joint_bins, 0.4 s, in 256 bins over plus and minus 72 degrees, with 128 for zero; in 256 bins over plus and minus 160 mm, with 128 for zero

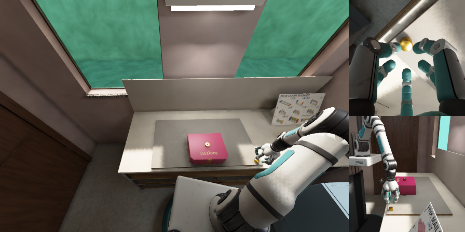R joints 41 45 102 0 33 -50, 459 -352 94, 0 0 -100, 99 16 0, 42, tips 0 -29 147, 28 -8 147, 17 24 147, -17 23 147, -28 -9 147. Torso joints 738. Base. Camera 19 200 921, 64 13 -75, 20 -98 0

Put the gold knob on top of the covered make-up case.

128 129 128 128 127 128 68 128 128 128 128 128 128 128 128 128 128 128 128 128 128 128 128 128 128 128
